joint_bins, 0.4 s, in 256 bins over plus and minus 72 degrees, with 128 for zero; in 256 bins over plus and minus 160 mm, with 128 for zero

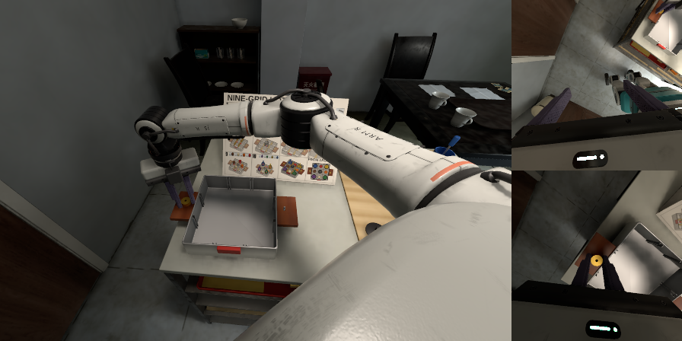R joints 82 14 -92 64 -95 83 60, 558 -84 84, 0 0 -100, -18 -98 0, 27. L joints -1 130 40 100 -40 111 -144, 301 322 497, 0 0 -100, 0 -100 0, 128. Torso joints 402. Base. Head -34 45. Camera 137 -46 574, 59 -40 -70, -57 -82 0

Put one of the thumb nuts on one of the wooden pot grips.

127 128 130 129 125 129 210 26 128 128 128 128 128 128 128 255 128 128 128 128 128 128
